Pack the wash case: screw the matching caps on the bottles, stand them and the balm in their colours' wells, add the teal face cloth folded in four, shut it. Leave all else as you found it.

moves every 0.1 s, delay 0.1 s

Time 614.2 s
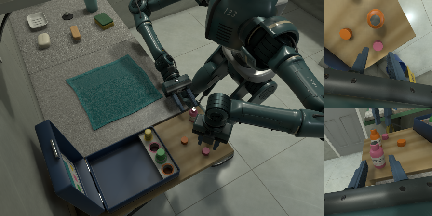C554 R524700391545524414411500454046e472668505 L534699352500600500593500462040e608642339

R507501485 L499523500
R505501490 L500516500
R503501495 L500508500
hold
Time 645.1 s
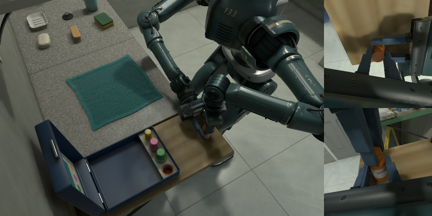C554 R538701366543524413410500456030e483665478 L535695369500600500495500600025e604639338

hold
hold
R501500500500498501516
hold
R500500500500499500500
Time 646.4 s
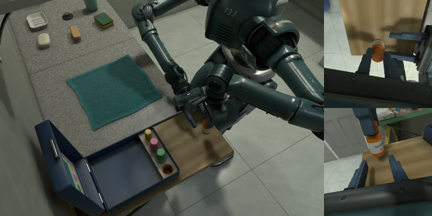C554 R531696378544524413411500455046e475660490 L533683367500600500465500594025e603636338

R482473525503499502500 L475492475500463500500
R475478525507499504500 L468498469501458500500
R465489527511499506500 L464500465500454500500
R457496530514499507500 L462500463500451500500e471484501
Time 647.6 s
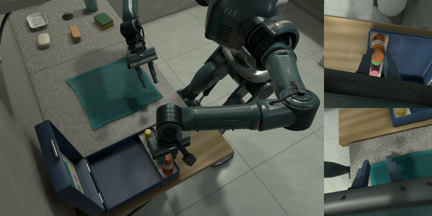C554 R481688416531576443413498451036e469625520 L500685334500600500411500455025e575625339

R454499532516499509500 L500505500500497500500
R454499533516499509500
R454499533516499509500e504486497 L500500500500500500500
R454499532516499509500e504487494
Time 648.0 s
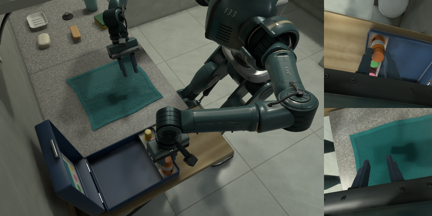C554 R462687430521590462414498449036e471620521 L500686334500600500412500452025e575625339

R454499533516499509500e503490492
R454499533516499508500e503493491
R454497533516499509500
R457497531514499508500
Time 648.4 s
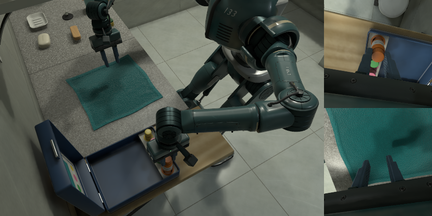C554 R442686444509598484415499448036e472616517 L500686334500600500412500452025e575625339

R462498527513499507500
R471499521510499506500
R481499513507500504500
R489499508504500503500
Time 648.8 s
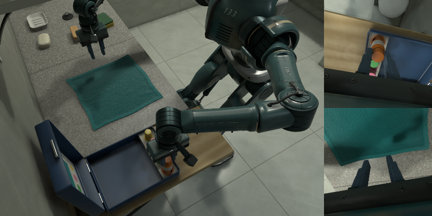C554 R429685453501600499415500447036e472617513 L500686334500600500412500453025e575625339

hold
hold
hold
L501502499
L501505499
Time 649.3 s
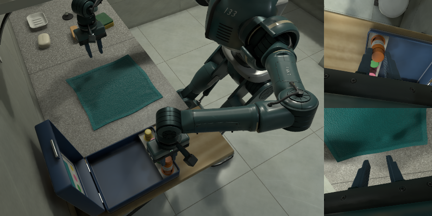C554 R428685453500600500415500447036e472617513 L500686334500600500412500453025e575625339

L501507499
L501509500
L500511500
L500513500
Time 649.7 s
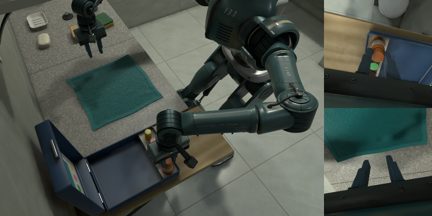C554 R428685453500600500415500447036e472617513 L500690334500600500412500453025e575627339

L500512499
L500510500
L500505500
hold
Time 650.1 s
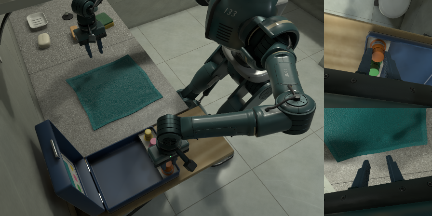C554 R428685453500600500415500447036e472617513 L500694333500600500412500453025e575628338

hold
hold
L500500500500500500510
hold
hold
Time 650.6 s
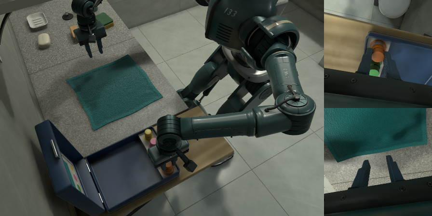C554 R428685453500600500415500447036e472617513 L500695333500600500412500453029e575628338

hold
L500497500
L500492500
L499482500
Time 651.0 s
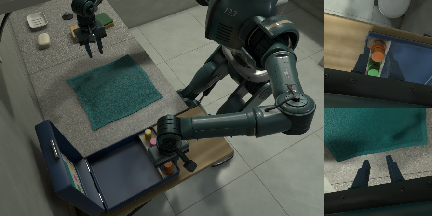C554 R428685453500600500415500447036e472617513 L500694333500600500412500453035e575628338

L499471500
L498468505
L494474513
L487485524500499500500e487488506
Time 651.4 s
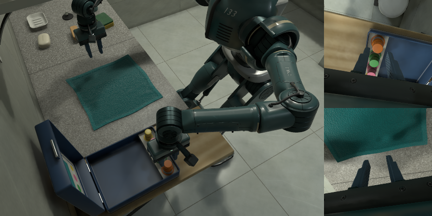C554 R428685453500600500415500447036e472617513 L499682335500600500412500452035e575624339

L480495534e479488508
L476502541500499499500
L473506545500499500500
L473507547500498500500
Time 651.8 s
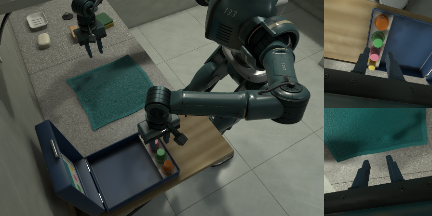C554 R428685453500600500415500447036e472617513 L490681350500600500413500451035e564620343

L473506547500498500500
L472505547
L472505547500499500500e464494522
L473505547500498500500e465494525
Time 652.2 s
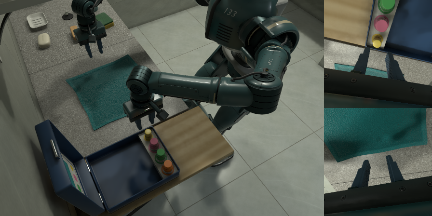C554 R428685453500600500415500447036e472617513 L478683370500600500414500449035e549619351

L473505547
L474505544500499501500
L477505539500499501500
L482504530
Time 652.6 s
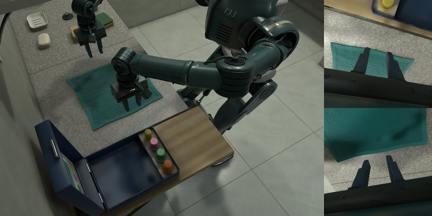C554 R428685453500600500415500447036e472617513 L467686389500600500415500447035e535618362

L488502520500499500500
L494501511
hold
hold
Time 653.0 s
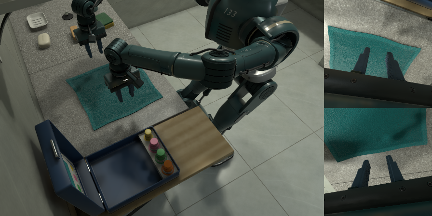C554 R428685453500600500415500447036e472617513 L463687397500600500416500446035e531619366

hold
L499500500
R500501500 L499501500
R500506500 L500506500
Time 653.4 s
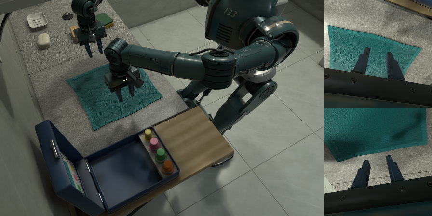C554 R428685453500600500415500447036e472617513 L463687397500600500416500446035e531619366

R501513500 L500513500500501500500
R501524501500501500500 L499524501
R501534501e493519501 L498533502500501500500
R501537501 L498536502
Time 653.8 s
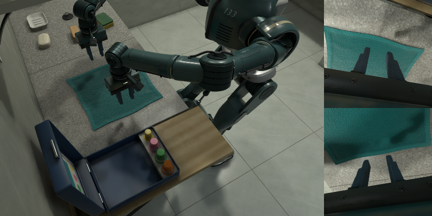C554 R428693454500600500415500447036e470622513 L463694397500600500415500447035e529624366

R501533500 L499533501
R501524500500501500500 L500525501
R501517500 L500516500
R500508500 L499507500
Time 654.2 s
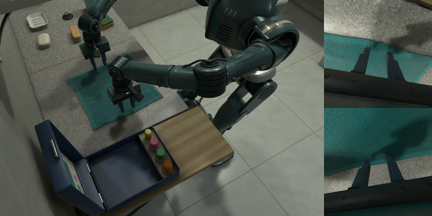C554 R429705454500600500415500448036e469627513 L462706398500600500415500448035e527629366

L500503500
hold
hold
hold
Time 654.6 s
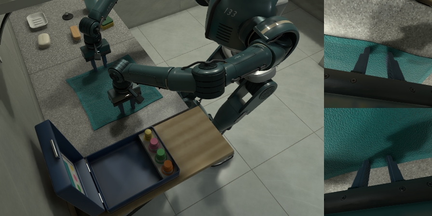C554 R429707454500600500414500448036e469628513 L462708398500600500415500448035e527630366

R500501500 L500501500
R500503500 L500502500
R500504500 L500503500
R500503500 L500503500
hold
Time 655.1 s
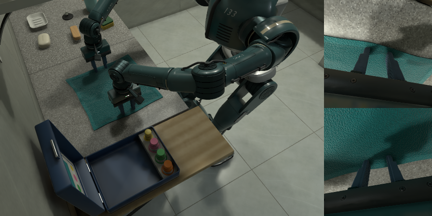C554 R429708454500600500414500448036e469628513 L462709398500600500415500448035e527630366

L500502500
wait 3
R500502500 L500502500
R500503500
L500503500
hold
L500503500
hold
hold
R500503500500500500490 L500503500500501500490
R500503500500500500490 L500503500500501500490
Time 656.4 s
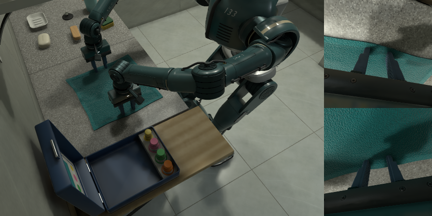C554 R429708454500600500414500448035e469628513 L462709398500600500415500448035e527630366

R500503500500500499490 L500503500500500500490
R499503500500500499490 L500503500500500499490
R499503500500500500490 L500503500500500499490
R500503501500500500492 L500503500501500500492
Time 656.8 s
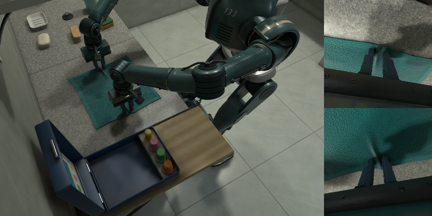C554 R429708453500600500414500448014e469629512 L462709398500600500414500448014e527630367

R500503501500500500493 L500503499501500500493
R500503501500500500495
hold
hold
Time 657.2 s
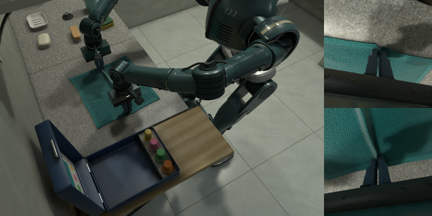C554 R429708454500600499414499448005e469628513 L462709398499600501414500448006e527631366

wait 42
R500498500 L500497500
R500490501 L500490500
R499476501 L500476500
R499463500 L500463500
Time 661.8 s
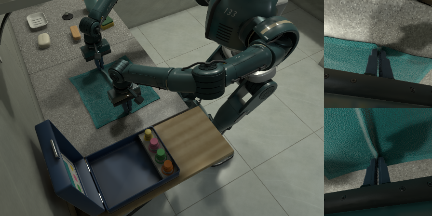C554 R429705454500600500414500448004e469626514 L462706398500600500414500448006e528628366

R499454499 L500454500
R498451499 L499451499
R495450497 L495450496
R492453495 L491453495
